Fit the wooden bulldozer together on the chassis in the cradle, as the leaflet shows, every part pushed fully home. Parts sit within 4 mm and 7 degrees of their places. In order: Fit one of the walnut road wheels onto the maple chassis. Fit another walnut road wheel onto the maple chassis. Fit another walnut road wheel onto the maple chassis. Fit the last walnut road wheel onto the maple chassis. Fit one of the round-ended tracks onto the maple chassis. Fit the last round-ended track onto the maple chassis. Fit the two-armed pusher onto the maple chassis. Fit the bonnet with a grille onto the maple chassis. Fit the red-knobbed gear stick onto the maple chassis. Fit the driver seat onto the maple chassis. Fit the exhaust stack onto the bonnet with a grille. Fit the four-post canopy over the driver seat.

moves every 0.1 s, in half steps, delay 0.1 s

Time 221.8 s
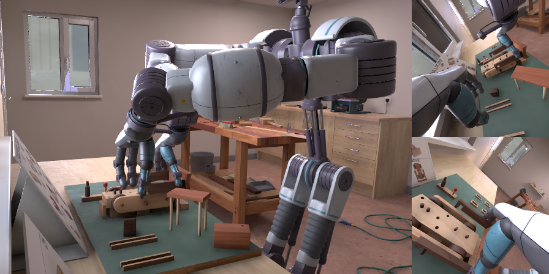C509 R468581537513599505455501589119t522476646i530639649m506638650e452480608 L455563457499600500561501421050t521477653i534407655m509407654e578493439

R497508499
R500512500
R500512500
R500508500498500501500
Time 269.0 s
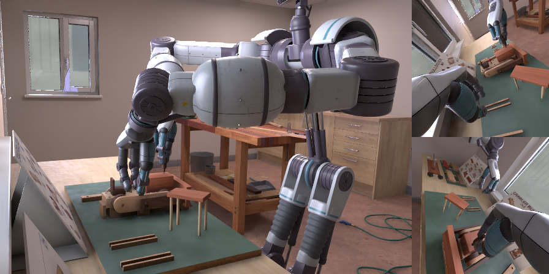C509 R463565538500600494469494405003t522541653i524574655m509555586e448470671 L456563456499600500561501421022t521463653i533421655m510421655e580501441

R502506499t500507498i501493498
R501508497t500505499i501495499m500500497
R500510500t500504499i501496499m500500499
R500508500t500503499i500497499m500500501
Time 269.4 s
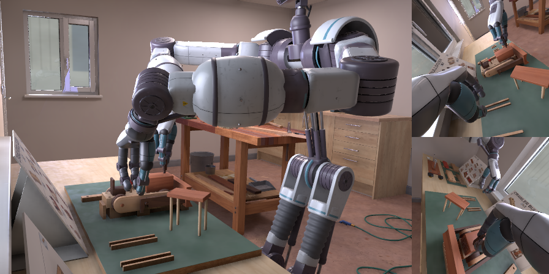C509 R464567538501600494469494405002t522541653i524573655m509555582e448471671 L456563456499600500561501421022t521463653i533421655m510421655e580501441

R500508500t500502499i500497499m500500503
R500510500i500498499m500500504
R500510500m500500504
R500508500m500500504
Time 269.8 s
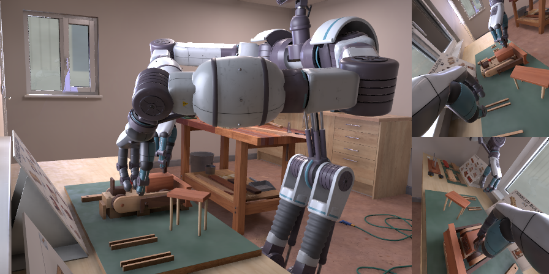C509 R464569538501600494469494405003t521541653i524573655m509554584e448472671 L456563456499600500561501421022t521463653i533421655m510421655e580501441

Rt500502500m500500503
Rt501503499i501497499
Rt501504499i501496499
Rm500500499
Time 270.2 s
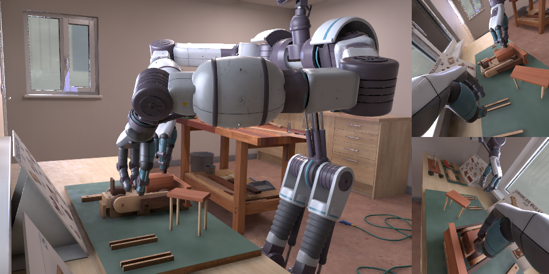C509 R464570538501600494469494405003t521541653i524574655m509554588e448473671 L456563456499600500561501421022t521463653i533421655m510421655e580501441

Rt500502500i500498500 L510500511500496500500t500503500i500497500m499497500
Rt500499500i499500500m500499500 L528500528500490500500t500506500i500494500m499494500
R500498500i500501500m500500501 L548502549499480498500t500510500i500491500m500491500
Rt500499500 L564506565500470500500t500511500i500489500m500489500e585484478
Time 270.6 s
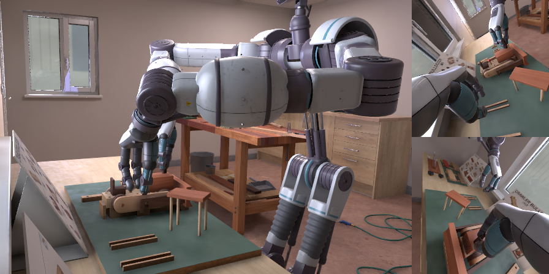C509 R463570538501600494469494405004t521540653i524574655m509554588e448473671 L460563460500600500565500424030t521467653i533417655m509417655e587501438

Rt500499500i500501500 L571510575500462500500t500512500i500489500m500489500e592478480
Rt500498500i500502500 L575512578500458500500t500512500i500489500m500489500
R500486500t500495500i499505500 L572514577500458500500t500512500i500489500m500489500
R500466500i499506500m500500502 L570516576500462500500t500512500i500489500m500489500
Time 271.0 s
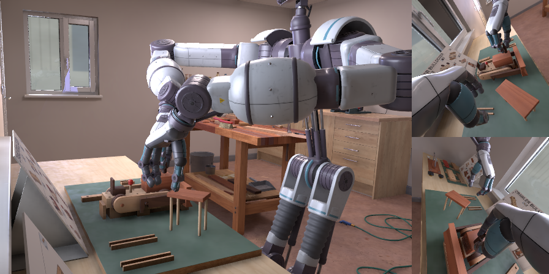C509 R464569538501600493469494405006t521539653i524576655m509554589e448472671 L475566477500600498584499446057t521481653i533403655m509403655e606497435

R494438502m500500503e504450511 L558514565503470501500t500511500i500488500m500488500
R489416506500498500500e509430516 L541514547503482501500t500511500i500488500m500488500
R472416516500494500500m500500502e515424527 L525510525502492499500t500511500i500489500m500488500
R442434530503488501500e519426538 L509504509t500512500i500489500m500489500
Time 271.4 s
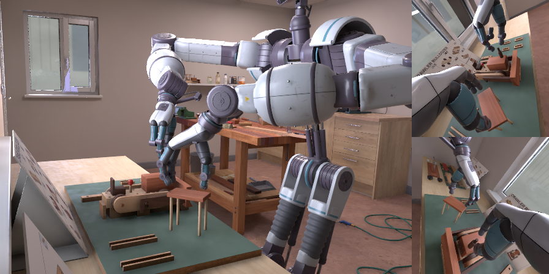C509 R462557539500600493470493405013t521535653i523581655m509554591e449464673 L485568488499600499593500463082t521493653i533390655m509390655e613497435

R423462540504482499500 Lt500512500i500489500m500489500
R413476542504478499500 Lt500511499i500493500m500489500
R410490540504478499500e511496532 Lt501509499i500492499m500490500
R415500541502478499500e505546540 L500502500
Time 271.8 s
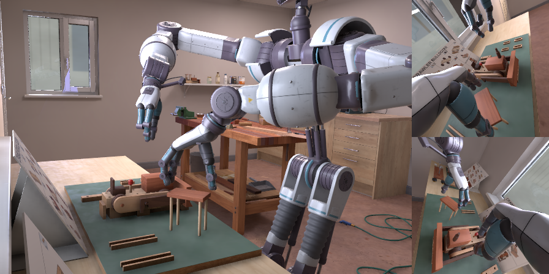C509 R445546548500600495483495402013t521535653i523581655m509554592e453452683 L486569489500600499593500463114t521509653i534376655m509375655e613497435

R415508543502476499500e502564537 Li500496499
R412512546504474501500e499558523
R410514545503472501500e497552511
R410520545503472501500e497548503
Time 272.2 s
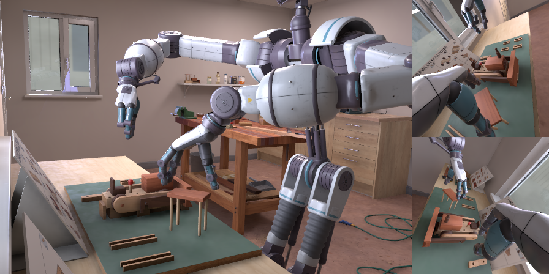C509 R429547556501600497499497400013t521535653i523581655m509554592e453462688 L486569490500600499593500463119t522513652i534371654m509370655e613497435

R411522542503474501500e493544492
R413526542503476501500e492540484
R415536543503478503500e490538476
R422540537503482503500e491534473
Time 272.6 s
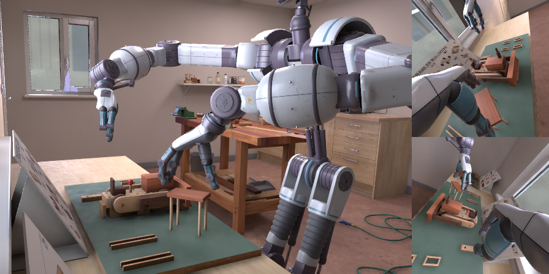C509 R410553566501600498519498402013t521535653i523581655m509554592e452472687 L487569489500600499593500463119t522513652i534371654m509370655e613497435

R439552531503486501500e490536470
R462550519503492501500
R480532509
R496516501
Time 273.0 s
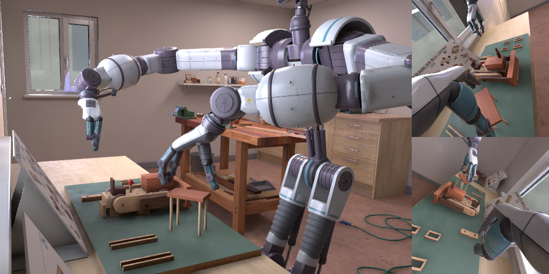C509 R396563573500600499529499404013t521535653i523581655m509554592e450480681 L486569489500600499593500463119t522513652i534371654m509370655e613497435

R500504500
hold
L500500500
hold
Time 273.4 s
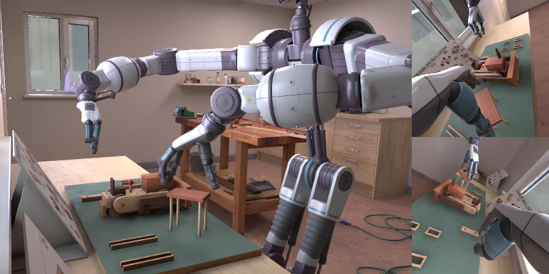C509 R396564573500600500529500404013t521535653i523581655m509554592e450481681 L486569489500600499593500463119t522513652i534371654m509370655e613497435

hold
L500520500
L498538501
L498540501
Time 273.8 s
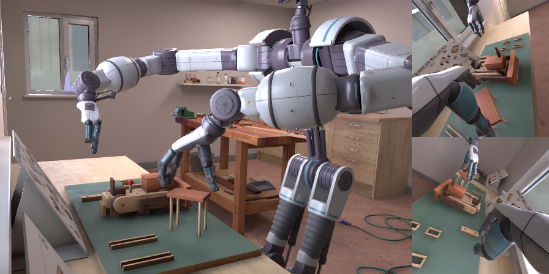C509 R396564573500600500529500404013t521535653i523581655m509554592e450480681 L486572490500600500593500463119t522513652i534371654m509370655e613498435

L497526499
L500516500
hold
hold
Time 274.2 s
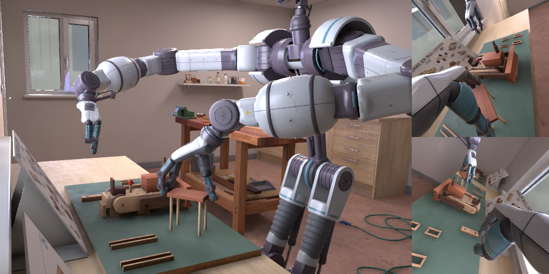C509 R396564573500600500529500404013t521535653i523581655m509554592e450481681 L486577490500600500593500463119t522513652i534371654m509370655e612501435

hold
Lt499495502i500501501m500501500
L500502500t499492502i500505501m500505500
Li500506501m500508500
Li500503500m500509500
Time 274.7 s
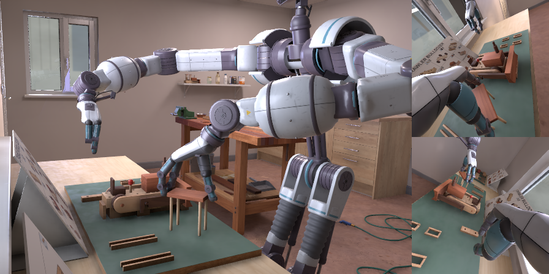C509 R396564573500600500529500404013t521535653i523581655m509554592e450481681 L486577490500600499593500463114t521508653i533376655m509373655e612501435

Lt501501500i500495499m500504500
Lm500499500
Lt501486504i500502501m500505500
Lt501469504i499512503m500514500
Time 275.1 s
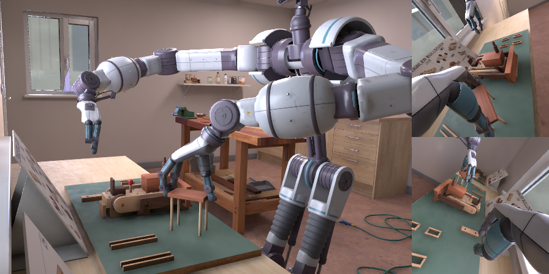C509 R396564573500600500529500404013t521535653i523581655m509554592e450481681 L486577490500600499593500463112t522509653i533375655m509378655e612501435

R500500500 Lt501457502i499519503m500520499
L500496500
L494474502500498500500i499519503m499520499
L487448506498494501500i499518503e490480495
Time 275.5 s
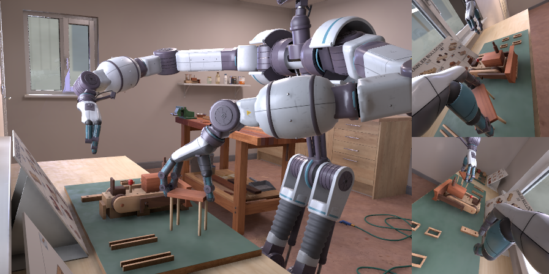C509 R396564573500600500529500404013t521535653i523581655m509554592e450481681 L486577490500600500593500463104t521504654i533377656m509381655e612501435

L468430517498486501500m499518499e472480497
L450426527500476500500e449490500
L434426537500468500500e430496504
L429434539500462500500
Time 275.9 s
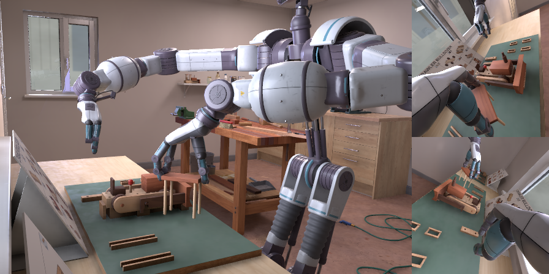C509 R396564573500600500529500404013t521535653i523581655m509554592e450480681 L480563493499600499596501473104t521505654i533379656m509382655e607497435

L423438540500460500500
L423444542500458500500
L422448545498456501500
L420448544498458501500e380492534
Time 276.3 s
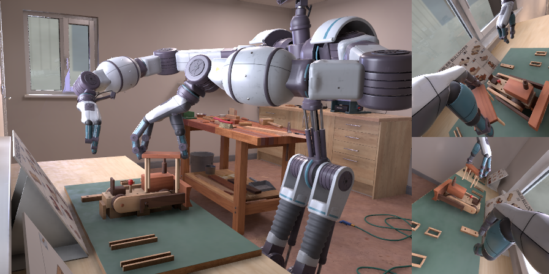C509 R396564573500600500529500404013t521535653i523581655m509554592e450481681 L464550501500600500600500503104t521505654i533379656m509382655e587498438

L417454547498460501500e377488543
L413464548498462501500e378492551
L413486548498466501500t503459502e385500559
L420514544497472499500e399510559
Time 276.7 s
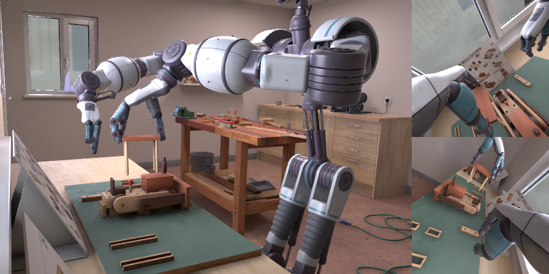C509 R396564573500600500529500404013t521535653i523581655m509554592e450481681 L444540512499600501593500536104t521505654i533379656m508382655e556497450

L445546531498482501500e437524544
L472570516e475534525
L492570503
L499554498
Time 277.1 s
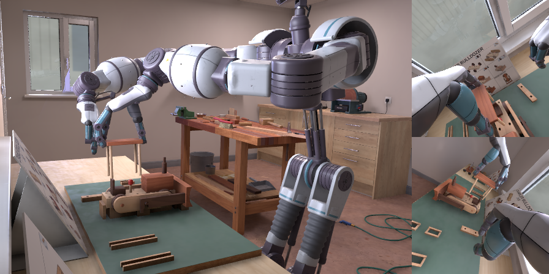C509 R396564573500600500529500404013t521535653i523581655m509554592e450481681 L433550518500600500589500546104t521505654i533379656m508382655e547503457

L502544499
L501538502
L501522502
L500508500
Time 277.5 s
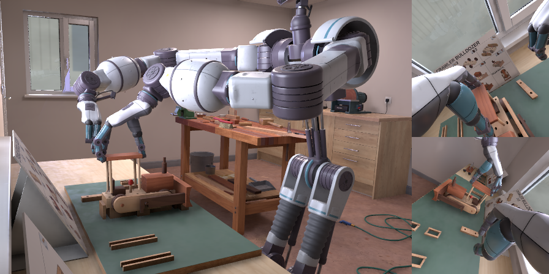C509 R396564573500600500529500404013t521535653i523581655m509554592e450481681 L433559518500600500589500546104t521505654i533379656m508382655e548507458

hold
hold
hold
hold
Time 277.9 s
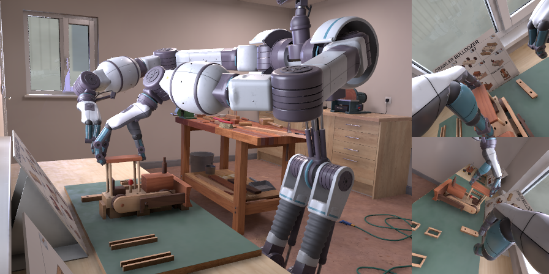C509 R396564573500600500529500404013t521535653i523581655m509554592e450481681 L433559518499600500589501546104t521505654i533379656m508382655e548507457

hold
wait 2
L500500500503500501500
L500500500503500503500t504458501i498515502m500517499
L499500498503498503500
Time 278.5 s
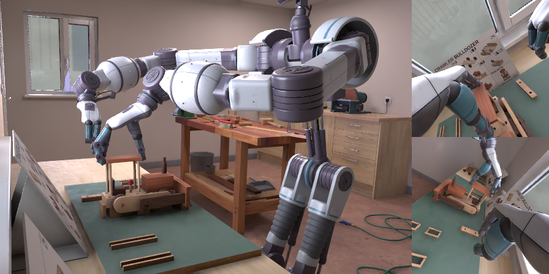C509 R396564573500600500529500404013t521535653i523581655m509554592e450481681 L433559518499600501589501546104t521505654i533379656m508382655e548507457

L499500498503498503500
L500502500503500501500
L500502500503500501500
L500502500503500503500t501459502
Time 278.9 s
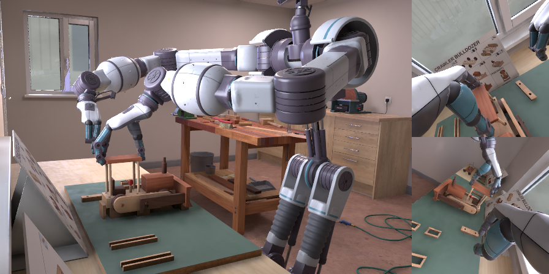C509 R396564573500600500529500404013t521535653i523581655m509554592e450481681 L433559518497600503589501547104t522505654i532379656m508382655e550508457

L502502499503500503500
L502504499503500501500
L500504500
L498508501
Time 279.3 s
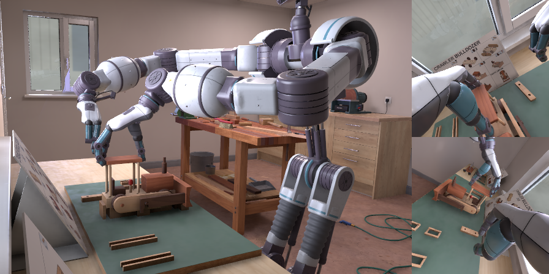C509 R396564573500600500529500404013t521535653i523581655m509554592e450481681 L433560518496600505588502547104t522505654i532379656m508382655e551509456

L498508501
L500508500
L499512498
L499516498e499500498
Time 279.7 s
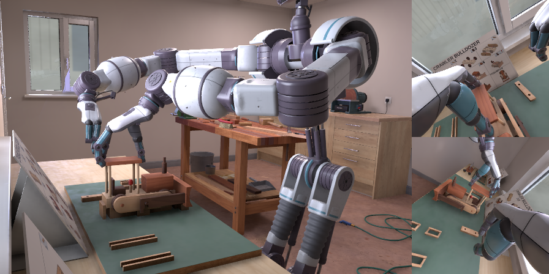C509 R396564573500600500529500404013t521535653i523581655m509554592e450481681 L433561518495600505589502546104t522505654i533379656m508382655e551510456

L500496500e500498500
hold
hold
hold
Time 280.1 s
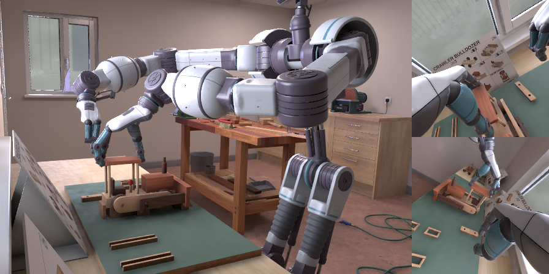C509 R396564573500600500529500404013t521535653i523581655m509554592e451480681 L433561518495600505589502546104t521505654i533379656m508382655e551509457

L500502500
hold
L500498500
L502490499
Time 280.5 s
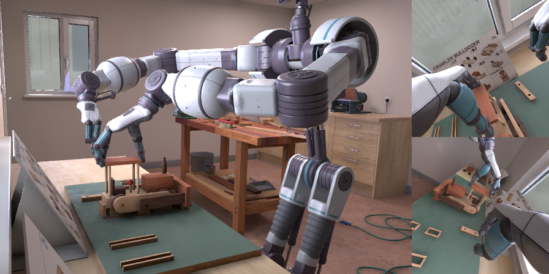C509 R396564573500600500529500404013t521535653i523581655m509554592e451481681 L433561518495600505589502546104t521505654i533379656m508382655e551510457

L500488500
hold
hold
hold
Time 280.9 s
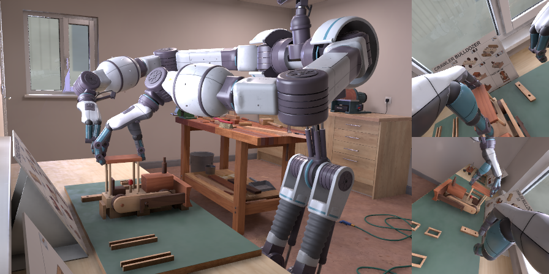C509 R396564573500600500529500404013t521535653i523581655m509554592e451480681 L433559518495600505588502547104t521505654i532379656m508382655e551509456

Lt501458501i500515502
hold
hold
hold
L499502498503500501500
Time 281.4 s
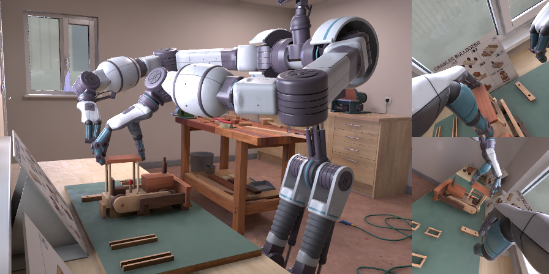C509 R396564573500600500529500404013t521535653i523581655m509554592e451480681 L433559518496600505588502547104t521505654i533379656m509382655e551509456

L499504498
L501508497503502501500
L502508499
L502508499
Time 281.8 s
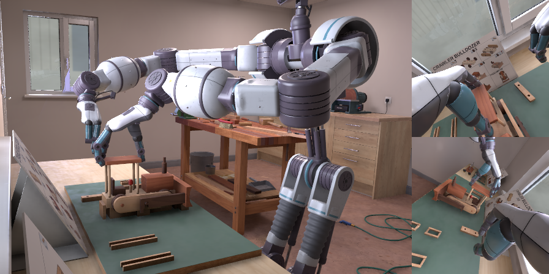C509 R396564573500600500529500404013t521535653i523581655m509554592e451481681 L433561518495600507589502546104t521505654i533379656m509382655e552510456

L500508500
L500510500
L500514500
L500514500
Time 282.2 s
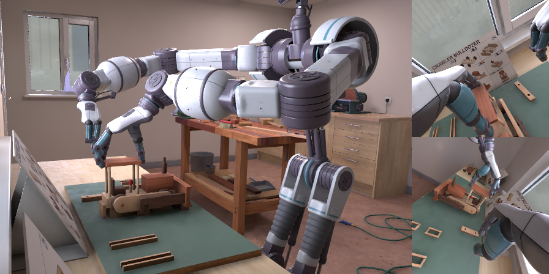C509 R396564573500600500529500404013t521535653i523581655m509554592e451480681 L433562518495600507589502546104t521505654i533379656m509382655e552511456

L500512500
L500510500
L500508500
hold
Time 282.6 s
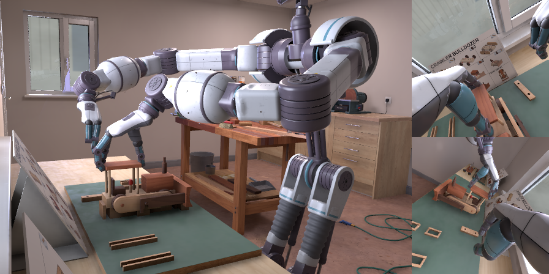C509 R396564573500600500529500404013t521535653i523581655m509554592e451480681 L433564518494600507589502546104t521505654i533379656m509382655e553512456

hold
L499500498
hold
hold
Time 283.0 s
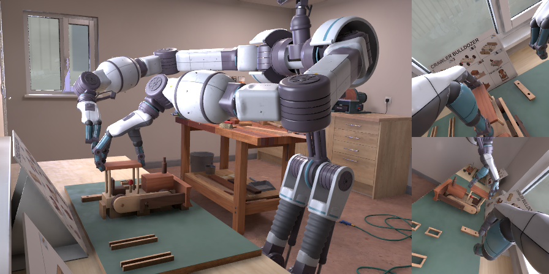C509 R396564573500600500529500404013t521535653i523581655m509554592e450481681 L433564518494600507589502546104t521505654i533379656m509382655e553512457

hold
Lt503459501
hold
Lt501475503i499508502m500511500
Lt500496501i500501500m500502500
L500500500t499500500i500499500m500499500
Lt499500500
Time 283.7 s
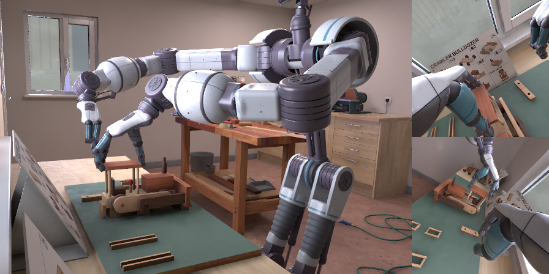C509 R396564573500600500529500404013t521535653i523581655m509554592e451481681 L433564518495600506589502546107t521507654i533379656m509381655e553512456

Lt500499500i500498499m500499500
Lt500499500m500499500
L500490500t500500501m500498500
L502468499
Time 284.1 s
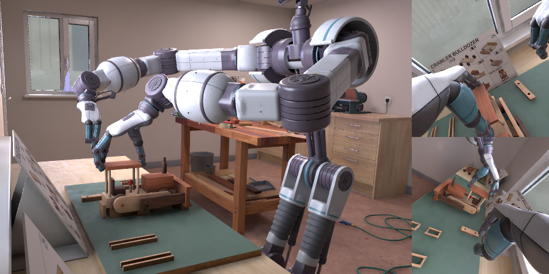C509 R396564573500600500529500404013t521535653i523581655m509554592e451480681 L433564518495600507589502546108t521508653i533379656m509380655e553512456

L505444490500504500500i500497499m500499500
L511430469500516500500
L522434444499530498500t500501500i501492498m500496500e549450456
L529450423497546499500t500502500i501491498m500494500e571450449
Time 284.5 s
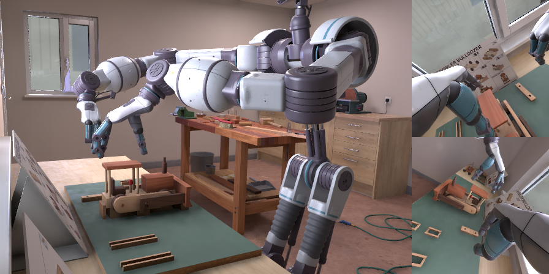C509 R396564573500600500529500404013t521535653i523581655m509554592e451481681 L435550512496600506594502535109t521508654i533380657m509378655e558504451

L531472410497556499500t500502500
L533490409499558498500t500502500
L530502414499558498500i500498499
L527508417498560501500
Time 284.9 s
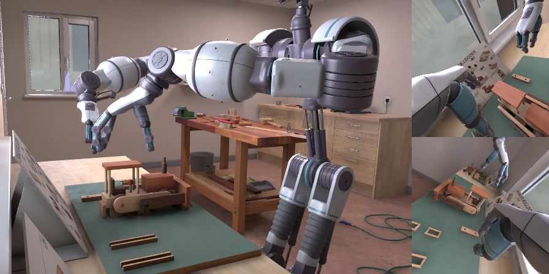C509 R396564573500600500529500404013t521535653i523581655m509554592e451480681 L442547495499600504600501499116t521510653i534375655m509373655e570499444

L527510417498560501500t500501500
L528514419498558501500
L528518419498558501500e520504496
L531524416498558501500e508510499
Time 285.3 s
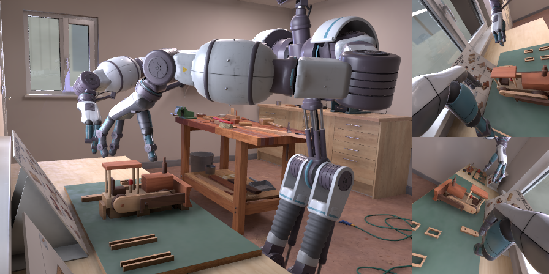C509 R396564573500600500529500404013t521535653i523581655m509554592e451480681 L448549476500600501587501451115t521511653i533378656m509373655e580499440

L530532414498556501500e499516503
L528548419498550501500e492522507
L524554433498540501500e486522509
L516548459499524498500
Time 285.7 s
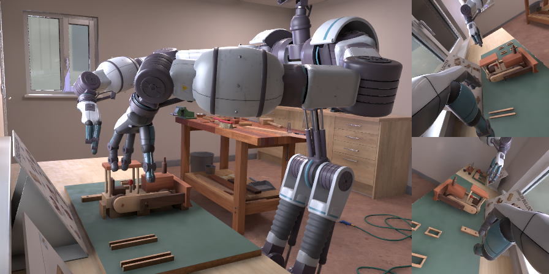C509 R396564573500600500529500404013t521535653i523581655m509554592e450481681 L454556460498600500566501425115t521511653i533378656m509373655e581501441

L506538481499510498500
L502522493
hold
hold
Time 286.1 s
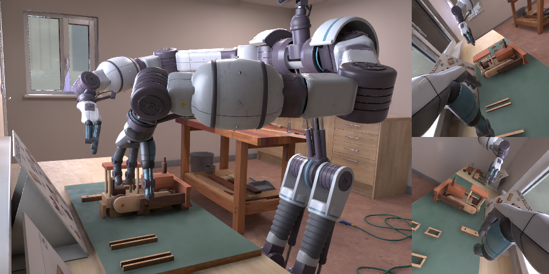C509 R396564573500600500529500404013t521535653i523581655m509554592e451480681 L455563456499600500560501420115t521511653i533378656m509373655e579505442

hold
L500502500
hold
hold
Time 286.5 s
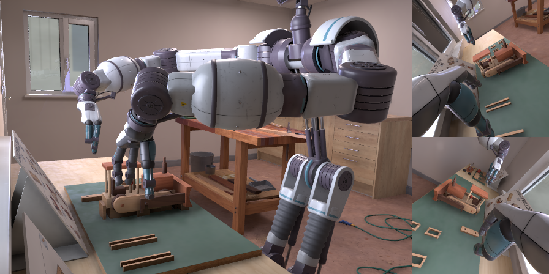C509 R396564573500600500529500404013t521535653i523581655m509554592e451480681 L455563456499600500560500420115t521511653i533378656m509373655e579505442

hold
hold
hold
hold
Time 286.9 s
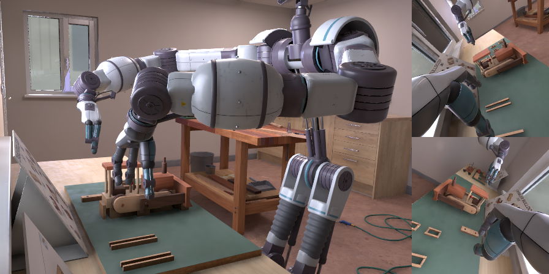C509 R396564573500600500529500404013t521535653i523581655m509554592e451480681 L455563456499600500560500420115t521511653i533378656m509373655e579505442

done
